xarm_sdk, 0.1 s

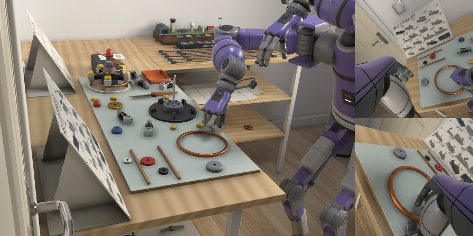R 567 -162 32, 0 -1 -100, 97 26 -1, 17, tips 17 23 106, 17 68 108, 7 43 74, -10 40 66. L 484 -38 311, 0 0 -100, -100 0 0, 96, tips 15 12 123, 21 -106 124, 4 -106 125, -13 -107 122. Base. Camera 1491 741 675, -58 -70 -43, -78 62 6
right.set_servo_cartesian([566.8, -161.9, 31.7, -179.7, 0.3, 105.0])
right.set_gripper_position(152)
right.move_thumb(16.6, 23.4, 106.4)
right.move_index(17.1, 67.8, 107.6)
right.move_middle(6.6, 43.5, 74.1)
right.move_ring(-10.0, 40.4, 66.4)
left.set_servo_cartesian([483.7, -38.0, 310.8, 180.0, 0.0, -90.0])
left.set_gripper_position(850)
left.move_thumb(15.1, 12.0, 123.1)
left.move_index(21.1, -105.7, 124.2)
left.move_middle(4.0, -106.2, 125.3)
left.move_ring(-12.5, -106.9, 121.5)
base.move(0.0, 0.0, 0.0)

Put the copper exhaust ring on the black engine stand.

right.set_servo_cartesian([568.5, -160.5, 27.1, -180.0, 0.3, 104.9])
right.set_gripper_position(88)
right.move_thumb(17.1, 27.9, 105.4)
right.move_index(17.7, 64.6, 106.1)
right.move_middle(6.6, 43.5, 73.0)
right.move_ring(-10.0, 40.4, 65.4)
left.set_servo_cartesian([483.4, -38.0, 311.1, 180.0, 0.0, -90.0])
